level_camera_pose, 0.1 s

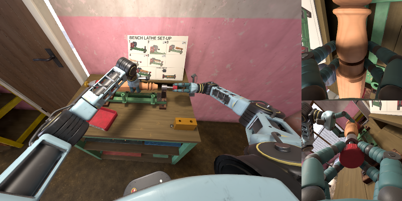R 157 439 482, -100 1 5, 5 71 70, 19, tips 19 -17 130, 19 18 130, -19 18 130, -19 -18 130. L -88 433 494, 8 88 46, -5 47 -88, 46, tips 19 31 130, 19 -31 131, -19 -29 131, -19 28 130. Base. Head -16 49. Camera 585, 0 76 65, 100 0 0
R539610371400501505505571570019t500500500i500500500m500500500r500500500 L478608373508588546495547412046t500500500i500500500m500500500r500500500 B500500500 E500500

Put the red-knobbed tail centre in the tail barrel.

R535610371400501506505571571004t499516494i502472486m502470484r502530484 L477608373507588546495547412031t500477494i500538485m500535486r500466486
